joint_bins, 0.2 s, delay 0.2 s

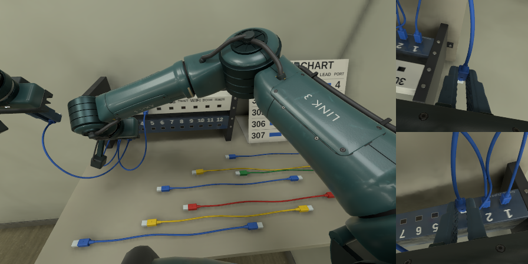R joints 107 -5 -112 80 -109 76 -77, 551 65 110, 62 -14 -78, 22 98 0, 13. L joints 118 51 -111 98 -91 62 -145, 578 240 198, 52 -12 -85, 23 97 0, 13. Torso joints 441. Base. Head -17 39. Camera 111 -25 445, 74 -23 -63, -30 -95 0

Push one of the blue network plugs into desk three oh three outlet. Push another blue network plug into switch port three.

127 128 127 126 127 127 127 16 128 128 128 128 128 128 128 16 128 128 128 128 128 128
